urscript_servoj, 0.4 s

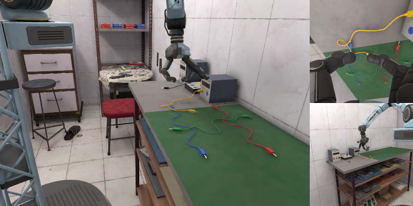R joints 58 61 52 115 99 -57 -100, 599 -234 967, -5 -21 -98, 82 -57 7, 23, tips 0 -24 158, 30 124 157, 0 22 160, -30 125 157. Torso joints 686. Camera -100 -922 1242, 58 72 -37, 78 -62 2
servoj([1.0187, 1.0601, 0.9129, 2.0118, 1.7227, -0.9887, -1.7425])
rq_move(217)
set_thumb([0.000, -0.024, 0.158])
set_index([0.030, 0.124, 0.157])
set_middle([0.000, 0.022, 0.160])
set_ring([-0.030, 0.125, 0.157])
set_torso([0.686])

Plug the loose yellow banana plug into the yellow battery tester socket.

servoj([1.0180, 1.0260, 0.8348, 2.1168, 1.4700, -0.9857, -1.9540])
set_index([0.030, 0.125, 0.157])
set_ring([-0.030, 0.125, 0.156])
